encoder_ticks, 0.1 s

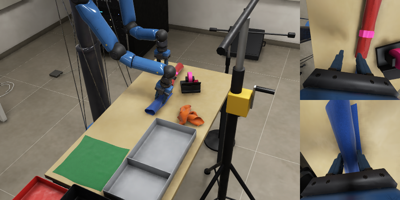R joints -9 23 57 3 -98 99, 493 -144 27, -29 0 -96, 96 0 -29, 42. L joints -21 -1 106 0 -105 -68, 400 89 106, -1 0 -100, 100 0 -1, 40. Torso joints 844. Base. Camera 1190 -1476 1165, -40 69 -60, 89 46 -6
1951,2312,2701,2077,939,3170,42,1804,2032,3256,2050,853,1270,40,844,0,0,2048

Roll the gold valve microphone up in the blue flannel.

1958,2403,2529,2088,938,3159,34,1804,2032,3256,2051,853,1270,40,844,0,0,2048
